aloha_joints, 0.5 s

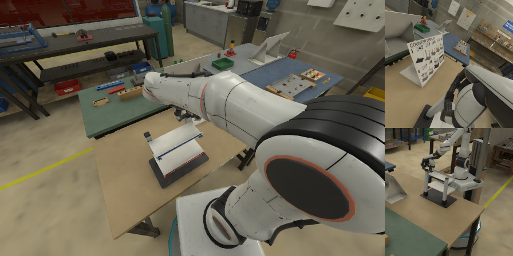R joints -26 -7 119 -65 83 88, 510 67 264, 12 3 -99, 38 -92 2, 7, tips 25 47 154, 25 88 155, 9 64 90, -14 60 80, -31 60 72. Torso joints 493. Base. Head -11 49. Camera 17 141 756, 64 -13 -76, -20 -98 0
[-0.462, -0.122, 2.085, -1.138, 1.442, 1.541, 0.05, 0.025, 0.047, 0.154, 0.025, 0.088, 0.155, 0.009, 0.064, 0.090, -0.014, 0.060, 0.080, -0.031, 0.060, 0.072, 0.493, 0.000, 0.000, 0.000, -0.198, 0.860]

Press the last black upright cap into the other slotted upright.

[-0.463, -0.116, 2.093, -1.136, 1.430, 1.554, 0.00, 0.026, 0.056, 0.151, 0.027, 0.079, 0.152, 0.009, 0.064, 0.090, -0.014, 0.060, 0.079, -0.031, 0.060, 0.072, 0.493, 0.000, 0.000, 0.000, -0.198, 0.860]
